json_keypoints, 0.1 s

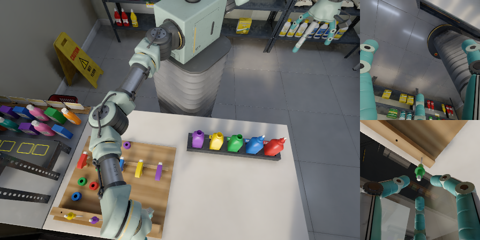R 453 -708 209, 9 -11 -99, 77 64 0, 42, tips 0 -29 147, 25 14 147, -26 15 146. L 451 199 416, 0 0 -100, 0 -100 0, 142, tips 0 82 147, 71 -41 147, -71 -41 147. Base. Camera 526 -591 879, -34 34 -88, 72 69 -1
{"right": {"points": [442.3, -695.0, 328.3, 429.3, -727.9, 209.5, 477.1, -688.0, 209.5], "thumb": [0.0, -28.6, 146.7], "index": [25.3, 14.5, 146.8], "middle": [-25.9, 14.6, 146.4]}, "left": {"points": [451.2, 198.6, 536.1, 451.1, 117.8, 415.9, 451.0, 279.9, 416.2], "thumb": [0.0, 82.0, 146.6], "index": [71.1, -41.1, 146.5], "middle": [-71.1, -41.0, 146.5]}, "base": [0.0, 0.0, 0.000]}

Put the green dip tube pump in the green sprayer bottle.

{"right": {"points": [441.5, -698.4, 304.7, 435.4, -722.6, 185.6, 466.3, -697.2, 185.6], "thumb": [0.0, -16.6, 146.7], "index": [14.3, 8.4, 146.8], "middle": [-16.8, 10.1, 146.1]}, "left": {"points": [451.0, 198.8, 536.1, 451.0, 117.9, 416.0, 450.9, 280.0, 416.1]}}
